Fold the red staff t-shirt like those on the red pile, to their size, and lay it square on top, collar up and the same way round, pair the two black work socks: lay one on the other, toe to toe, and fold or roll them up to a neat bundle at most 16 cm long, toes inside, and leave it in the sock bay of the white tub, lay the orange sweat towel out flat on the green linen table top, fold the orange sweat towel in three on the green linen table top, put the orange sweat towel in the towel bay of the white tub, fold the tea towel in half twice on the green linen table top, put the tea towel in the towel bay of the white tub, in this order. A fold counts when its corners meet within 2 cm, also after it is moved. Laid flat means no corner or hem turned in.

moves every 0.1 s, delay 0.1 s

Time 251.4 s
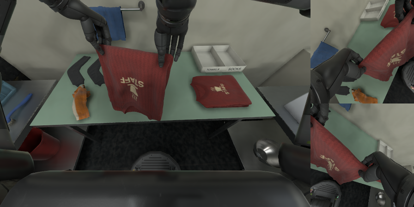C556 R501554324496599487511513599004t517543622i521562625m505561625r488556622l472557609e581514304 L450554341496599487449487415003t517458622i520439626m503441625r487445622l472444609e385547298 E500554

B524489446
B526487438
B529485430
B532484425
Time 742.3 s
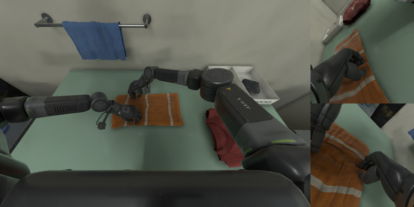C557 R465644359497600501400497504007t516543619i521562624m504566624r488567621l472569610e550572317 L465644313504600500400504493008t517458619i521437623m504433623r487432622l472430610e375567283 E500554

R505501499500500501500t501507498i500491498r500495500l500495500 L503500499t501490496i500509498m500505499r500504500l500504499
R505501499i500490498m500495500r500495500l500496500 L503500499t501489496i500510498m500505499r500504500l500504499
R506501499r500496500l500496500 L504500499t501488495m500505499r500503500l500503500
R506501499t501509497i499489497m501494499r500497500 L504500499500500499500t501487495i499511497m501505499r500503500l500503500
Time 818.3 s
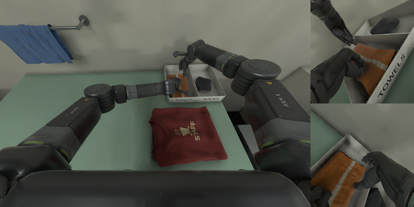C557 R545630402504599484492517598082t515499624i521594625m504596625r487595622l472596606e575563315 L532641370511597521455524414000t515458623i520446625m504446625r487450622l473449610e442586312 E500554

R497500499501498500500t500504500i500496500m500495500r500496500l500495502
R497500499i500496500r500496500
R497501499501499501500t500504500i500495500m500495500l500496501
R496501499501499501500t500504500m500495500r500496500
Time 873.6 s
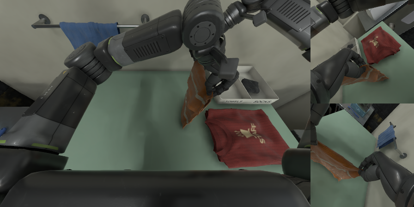C557 R544572358500600501400500504000t517543622i520559626m503556624r488552622l472554609e606540296 L544572308499600500400499491000t516457622i521441626m504443625r488448622l472446609e447553318 E500554

L500498499
hold
hold
hold
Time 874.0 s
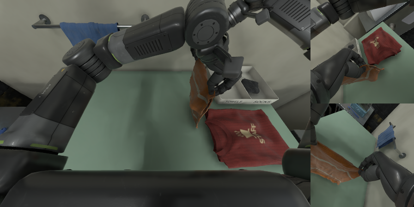C557 R545571358500600501400500504000t517543622i520559626m503556624r488552622l472554609e607540296 L545571308500600500400500491000t516457622i521441626m504443625r488448622l472446609e448550318 E500554

hold
hold
hold
hold
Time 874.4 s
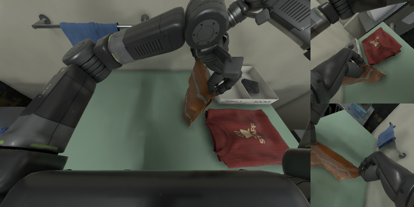C557 R545571358500600501400500504000t517543622i520559626m503556624r488552622l472554609e607540296 L545571308500600500400500491000t516457622i521441626m504443625r488448622l472446609e448550318 E500554

hold
hold
hold
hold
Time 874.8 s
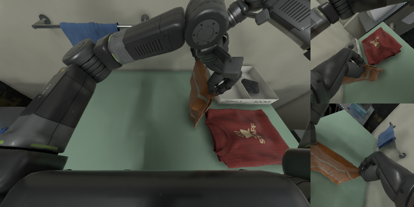C557 R545571358500600501400500504000t517543622i520559626m503556624r488552622l472554609e607540296 L545571308500600500400500491000t516457622i521441626m504443625r488448622l472446609e448550318 E500554

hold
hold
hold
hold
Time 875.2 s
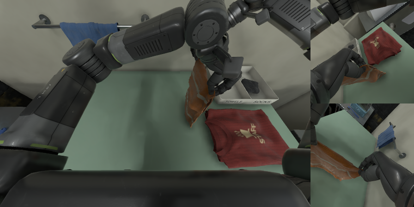C557 R545571358500600501400500504000t517543622i520559626m503556624r488552622l472554609e607540296 L545571308500600500400500491000t516457622i521441626m504443625r488448622l472446609e448550318 E500554

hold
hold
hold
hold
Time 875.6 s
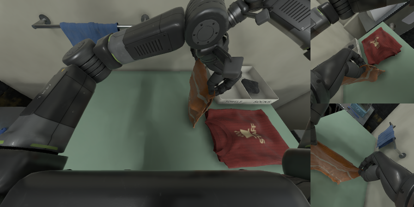C557 R545571358500600501400500504000t517543622i520559626m503556624r488552622l472554609e607540296 L545571308500600500400500491000t516457622i521441626m504443625r488448622l472446609e448550318 E500554

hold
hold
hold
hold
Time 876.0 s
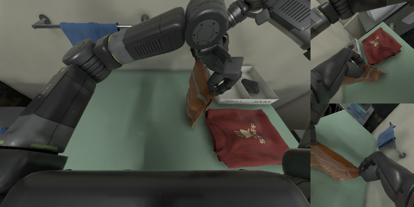C557 R545571358500600501400500504000t517543622i520559626m503556624r488552622l472554609e607540296 L545571308500600500400500491000t516457622i521441626m504443625r488448622l472446609e448550318 E500554

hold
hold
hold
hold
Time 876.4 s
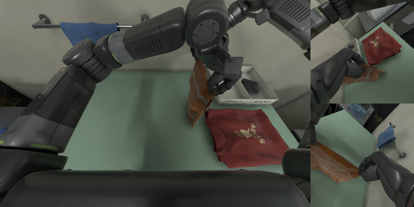C557 R545571358500600501400500504000t517543622i520559626m503556624r488552622l472554609e607540296 L545571308500600500400500491000t516457622i521441626m504443625r488448622l472446609e448550318 E500554

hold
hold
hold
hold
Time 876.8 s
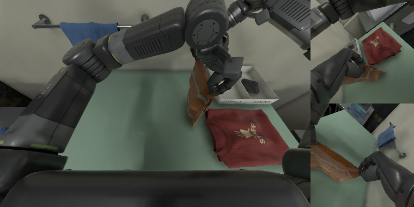C557 R545571358500600501400500504000t517543622i520559626m503556624r488552622l472554609e607540296 L545571308500600500400500491000t516457622i521441626m504443625r488448622l472446609e448550318 E500554

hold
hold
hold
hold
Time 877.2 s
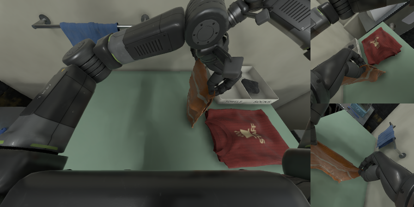C557 R545571358500600501400500504000t517543622i520559626m503556624r488552622l472554609e607540296 L545571308500600500400500491000t516457622i521441626m504443625r488448622l472446609e448550318 E500554

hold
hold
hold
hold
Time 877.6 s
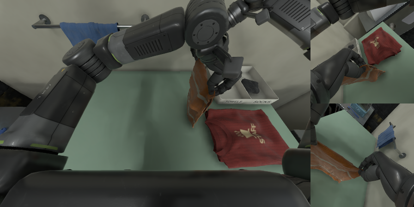C557 R545571358500600501400500504000t517543622i520559626m503556624r488552622l472554609e607540296 L545571308500600500400500491000t516457622i521441626m504443625r488448622l472446609e448550318 E500554

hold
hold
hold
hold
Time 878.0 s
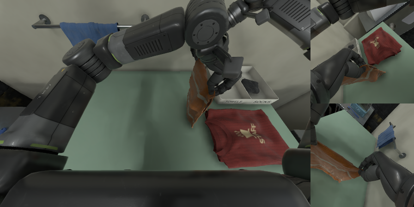C557 R545571358500600501400500504000t517543622i520559626m503556624r488552622l472554609e607540296 L545571308500600500400500491000t516457622i521441626m504443625r488448622l472446609e448550318 E500554

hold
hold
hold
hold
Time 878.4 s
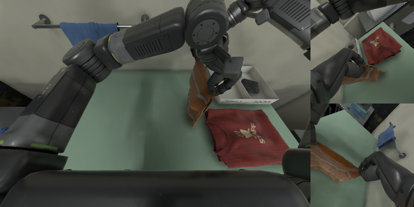C557 R545571358500600501400500504000t517543622i520559626m503556624r488552622l472554609e607540296 L545571308500600500400500491000t516457622i521441626m504443625r488448622l472446609e448550318 E500554

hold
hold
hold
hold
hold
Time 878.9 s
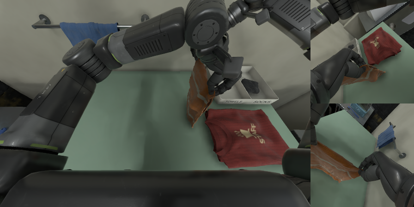C557 R545571358500600501400500504000t517543622i520559626m503556624r488552622l472554609e607540296 L545571308500600500400500491000t516457622i521441626m504443625r488448622l472446609e448550318 E500554

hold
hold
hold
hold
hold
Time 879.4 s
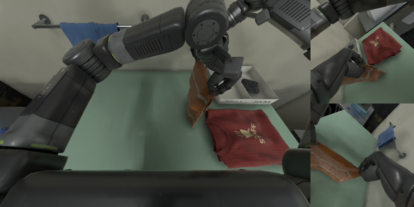C557 R545571358500600501400500504000t517543622i520559626m503556624r488552622l472554609e607540296 L545571308500600500400500491000t516457622i521441626m504443625r488448622l472446609e448550318 E500554

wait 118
R496500499 L497499499e498495500
R493500499 L494500499e494492500
R488502499 L488502499500500500500e485492501
R484503499 L483503498e483496501
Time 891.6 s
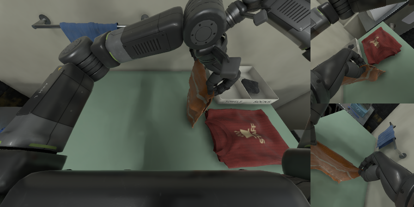C557 R544572358500600501400500504000t517543622i520559626m503556624r488552622l472554609e606540296 L544572309500600500400500491000t516457622i521441626m504443625r488448622l472446609e447549318 E500554

R480505499 L479505499e480502501
R478503499 L478504499
R477505499 L478506499
R477506499 L478506498
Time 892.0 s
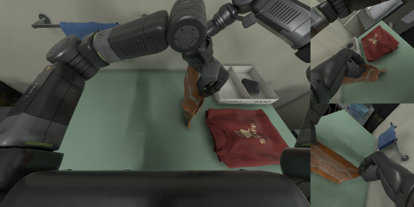C557 R537573358500600501400500504000t517543622i520559626m503556624r488552622l472554609e604540298 L536574308500600500400500491000t516457622i521441626m504443625r488448622l472446609e439548318 E500554

R478506499 L478506499
R478505499e491497505 L478506499
R479507499e491498507 L478507499
R480508499 L479508499
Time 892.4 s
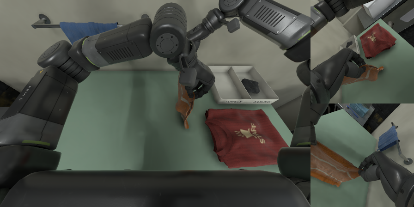C557 R528576358500600501400500504000t517543622i520559626m503556624r488552622l472554609e601541301 L528576308500600500400500491000t516457622i521441626m504443625r488448622l472446609e431552318 E500554

R480510498 L480510499e483515497
R481511499 L482511499e484516497
R482513499 L482513499
R483515499 L482514499
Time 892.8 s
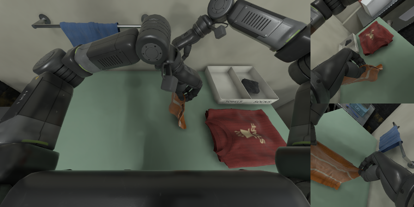C557 R521580358500600501400500504000t517543622i520559626m503556624r488552622l472554609e598541303 L521581308500600500400500491000t516457622i521441626m504443625r488448622l472446609e424556317 E500554

R483514499 L482515499
R483515499 L483515499
R483515499 L484515499
R483515499 L484515499
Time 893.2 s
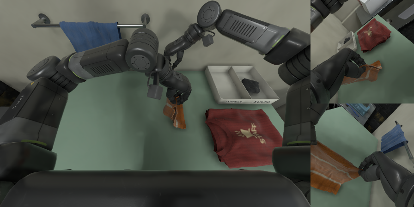C557 R515587358500600501400500504000t517543622i520559626m503556624r488552622l472554609e595543306 L515587308500600500400500491000t516457622i521441626m504443625r488448622l472446609e417561315 E500554

R484515499 L484516498
R484515499e490504506 L484515499
R486514499 L485515499
R487513499 L487513499
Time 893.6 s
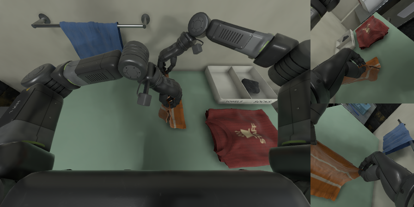C557 R509593358500600501400500504000t517543622i520559626m503556624r488552622l472554609e591546308 L509593308500600500400500491000t516457622i521441626m504443625r488448622l472446609e411566312 E500554

R491511499 L491511498
R494506499 L494506499
R497502499
L499500499
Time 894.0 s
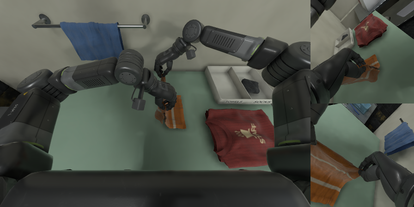C557 R506597358500600501400500504000t517543622i520559626m503556624r488552622l472554609e589548310 L506597308500600500400500491000t516457622i521441626m504443625r488448622l472446609e407569310 E500554

hold
hold
hold
hold
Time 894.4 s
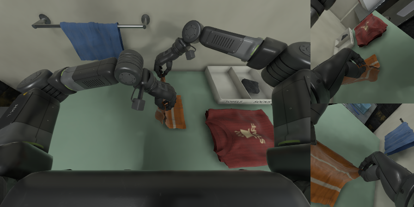C557 R506597358500600501400500504000t517543622i520559626m503556624r488552622l472554609e589548310 L506597308500600500400500491000t516457622i521441626m504443625r488448622l472446609e406569309 E500554

hold
R498500499 L498501499
R496503499 L496503499
R493508498 L493508498
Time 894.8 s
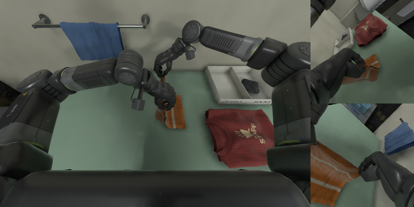C557 R505598358500600501400500504000t517543622i520559626m503556624r488552622l472554609e589548310 L505598308500600500400500491000t516457622i521441626m504443625r488448622l472446609e406569309 E500554

R491512498 L491512498
R492516497 L492516497
R495518497500500501500 L495518498500500501500
R500519498500500503500 L500519498500500502500
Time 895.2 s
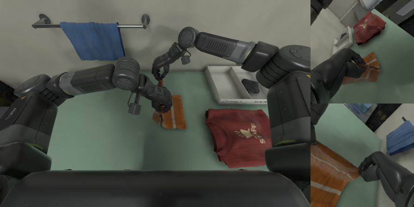C557 R503602358500600501400500504000t517543622i520559626m503556624r488552622l472554609e587550311 L503602308500600500400500491000t516457622i521441626m504443625r488448622l472446609e403572307 E500554

R505519498500500504500e507512497 L504519498499500504500
R509517498501500505500 L509517498500500505500
R513515498501500506500 L513515498500500506500
R516513498500500506500 L516513498500500506500
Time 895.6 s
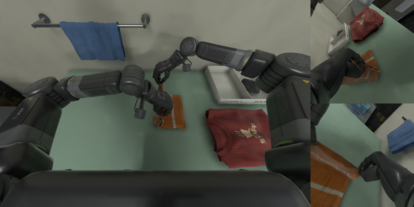C557 R504610357494600501400494504000t517543622i520559626m503556624r488552622l472554609e589555310 L504610307494600499401494491000t516457622i521441626m504443625r488448622l472446609e405574307 E500554

R519513498500500506500 L518513498499500507500
R518513499500500506500 L519512499499500506500
R518513499501500506500 L518512499500500506500
R517513499500500506500 L517512499500500506500
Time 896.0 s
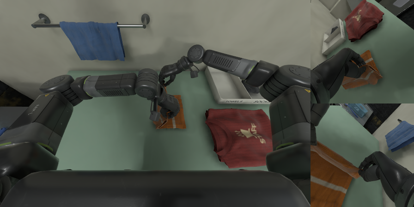C557 R511615357486599501401486504000t517544622i520559626m503556624r488552622l472554609e595561306 L511615307486599498401486491000t516457622i521441626m504443625r488448622l472446609e415575311 E500554

R517512498500500506500 L517513498500500506500
R517513498500500506500 L517513498500500506500
R517513499501500506500 L517513499500500506500
R516513499501500506500e509512489 L516512499500500505500
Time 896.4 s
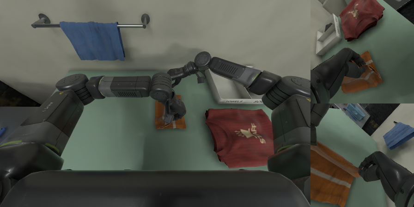C557 R517620357478598501403478504000t516544622i520559626m503556624r488552622l472554609e601568301 L517621307478597498403478491000t516457622i521441626m504443625r488448622l472446609e426576314 E500554

R516513499500500506500i500482493 L516513499499500505500
R516513498500500506500 L516513498499500506500
R516514498500500506500m501493497 L516514498500500506500
R516514498500500506500t501522489 L516513498500500506500
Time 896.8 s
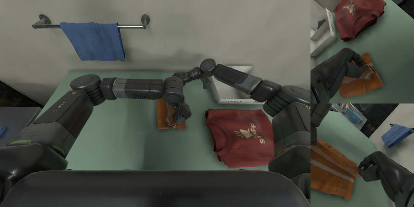C557 R523626357471596502404471504000t518544622i523559626m504556625r488552622l472554609e604573297 L522626307471596497405471491000t516457622i521441626m504443625r488448622l472446609e435577315 E500554

R515513499500500506500 L515513499500500506500
R514512499500500506500 L514513499500500506500
R513511499501500505500l500499500 L512512499500500505500l500501500
R509509499501500504500 L509509498500500504500
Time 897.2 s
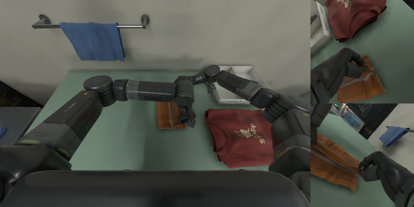C557 R528631357463593502407463504000t518544622i523559626m504555625r488552622l472554609e605579293 L528631307463593496408463491000t516457622i521441626m504443625r488448622l472446609e446578315 E500554

R505505498 L506505498
R502502499500500501500 L502502499500500501500
hold
hold
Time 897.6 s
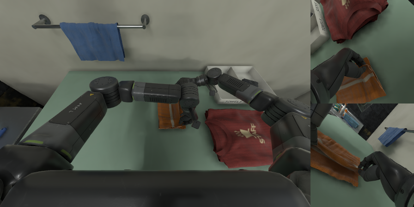C557 R531634357459591503409459504000t518544622i523559626m504555625r488552622l472553609e606581291 L531634307459591496409459492000t516457622i521441626m504443625r488448622l472447609e450579314 E500554

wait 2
R500500499 L501500499
R501501499500500501500 L502501499500500501500
R504503500500500503500 L504503499500500502500
R506505500500500504500 L506505500500500503500
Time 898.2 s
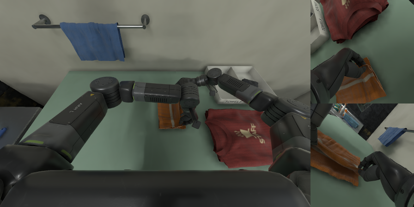C557 R532634357459591502409459504000t518544622i523559626m504555625r488552622l472553609e606582291 L531634307459591496409459492000t516457622i521441626m504443625r488448622l472447609e451579314 E500554

R507507500500500504500 L507507500500500504500
R506508500501500504500 L507508499500500504500
R505509500501500504500 L505509499500500504500
R504509500500500504500 L504509499500500504500
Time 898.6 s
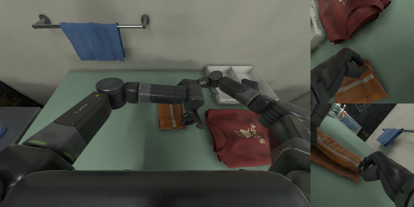C557 R534637357454589502411454504000t518544622i523559626m504555625r488552622l472553609e605585290 L534637307454589496411454492000t516457622i521441626m504443625r488448622l472447609e456579313 E500554

R503507499500500503500 L502506499500500503500e511508495
R502504500 L501504499500500502500e507511495
R501501499500500499500t500515494i497486495m501496498r500501500l500502500 L501502499500500499500t502484493i500514495m500506497r500499500l500498500
R501499499500500496500t498501500i498494498m500501500r500505500l500506500 L501500499500500496500t500498499i500505498m500501499r500495500l500494500
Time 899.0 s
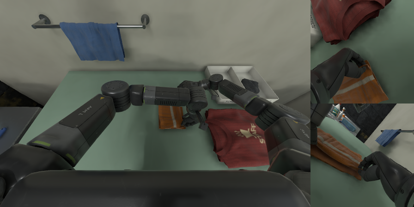C557 R535640357450587503413450503000t518544622i523559626m504555625r488552622l472553609e604588290 L535640307451587495414450492000t516457622i521441626m504443625r488448622l472447609e460582311 E500554

R501499499500500493500t497491502i498500499m500504500r500507500l500507500 L502499500501500493500t499508502i500499500m500498500r500493500l501494500
R503500500500500491500t497490502m500503500r500506500l500506500 L503499499501500491500t499509502r500494500l500494500
R503499499499500490500t498486502i499504500m500507501r500507500l500507500 L503500499501500490500t499512502i500496500m500496500r500493500l500493500
R504499499499500489500t499493501i500503500m500503501r500504500l500504500 L503500499501500490500t500506501i500498500m500498500r500497500l500496500
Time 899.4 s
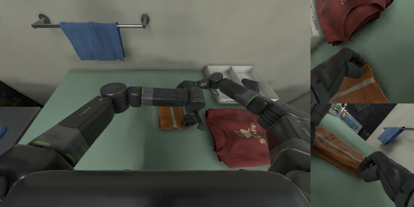C557 R536640357457590503410457503006t516537624i521559625m504559625r488558622l472560609e605586290 L536640307457590496410457491007t515463624i521441626m504441625r488441622l473440609e457584311 E500554

R504499499500500490500t500494500i500505500m500505500r500506500l500506500 L503500500501500490500t500506500i500495500m500495500r500494500l500494500
R504499499500500491500t500499500i500502500m500501500r500502500l500502500 L504499499501500491500t500501500i500499500m500498500r500498500l500498500
R504499499500500493500t500496500i500505500m500505500r500506500l500506500 L503499500501500493500t500504500i500495500m500494500r500494500l500494500
R503498499500500494500t500498500i500502500m500502500r500502500l500502500 L504499499501500494500t500501500i500498500m500498500r500498500l500498500
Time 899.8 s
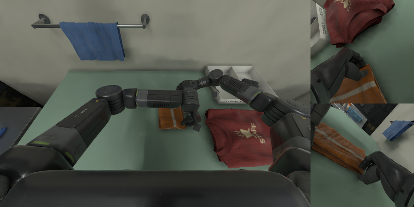C557 R539641357469595502405469504020t515529624i521564625m504564625r488564622l472566609e606582291 L539641307469595497405469491019t515471625i521436626m504436625r487435622l472434609e452587310 E500554

R503497499500500495500t500495500i500506500m500506500r500506500l500506500 L503498500500500495500t500506500i500494500m500494500r500494500l500494500
R501495499500500495500t500498500i500502500m500502500r500502500l500501500 L502495499500500495500t500502500i500498500m500499500r500499500l500499500
R500490499500500495500t500495500i500505500m500505500r500505500l500505500 L500490499500500495500t500505500i500495500m500495500r500495500l500495500
R498485499500500495500 L498486499501500494500
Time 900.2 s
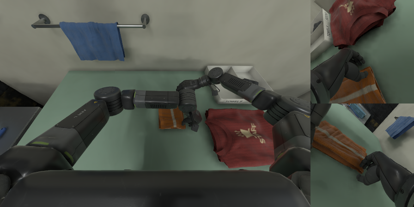C557 R541640357476597502403476504029t514525625i521569625m504569625r488569622l472571609e606579292 L540640307476597497403476491028t515475625i521431626m504431625r487431622l472429609e450588310 E500554

R497487500500502496500 L496488499501499496500
R495491500499503497500 L494491499501497497500
R493492501499507497500t501499500i500501500m500501500r500501500 L492492499501495497500t500502500i500499500m500499500r500499500l500499500
R490489503499510496500t501498500i500502500m500502500r500502500l500502500 L488489499501492496500i500499500
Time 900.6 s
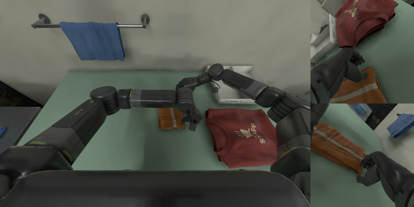C557 R540636358481598502402481506035t514522625i521572625m504572625r488573622l472575609e607576292 L540636307482598498402482489035t515478625i521428626m504428625r487427622l472426609e447588311 E500554

R487486504499513495500 L485487499501490496500i500498500m500499500r500499500l500498500
R485485505499514495500t500498500 L483485498501489495500t500502500m500498500r500499500
R485484505499515495500 L482485498501489495500
R486484505499515495500i500501500m500501500r500501500l501501500 L483485499501489495500i500499500r500498500l500499500
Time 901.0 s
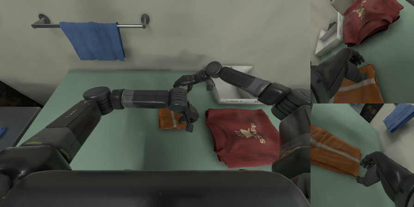C557 R536632359488599502403487521039t515520625i521574625m504574625r488574622l472576609e608572293 L535632307487599498403487477038t515480625i521426626m504427625r487426622l472424609e440589311 E500554

R486485504499514495500t500499500 L484486499502490495500r500499500
R487486504499512495500l500501500 L485487499502491495500
R490490503499509497500 L489490498501494497500
R493493501500506498500e497489505 L493493498500496498500
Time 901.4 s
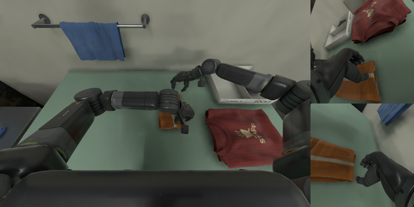C557 R532627361495600503408494539041t515519624i521575625m504575625r487575622l473577609e607566296 L529627307495600499407495464040t514481625i521426626m504425625r487425622l472423610e432590310 E500554

R497497500500503499500
L498499499500499500500
hold
hold
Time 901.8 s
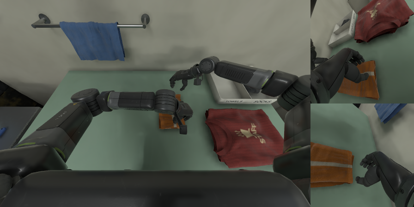C557 R530625362497600502410496544041t515519624i521575625m504575625r487575622l472577609e606563297 L528625307496600498408496460040t514481625i521426626m504425625r487425622l472423610e430590309 E500554

hold
R497499498 L497500499
R495500497500499500500t500503500i500497500m500497500r500497500l500498500 L495501499500501499500t501498500i500502500m500502500r500503500l500502500
R491503494500497500500t500506500i500498500m500498500l500497500 L492503499501502498500t501495499i500503499
R488505492500495500500t500502500m500498500r500498500l500498500 L489505498501503498500t500497500i500503500m500502500l500501500
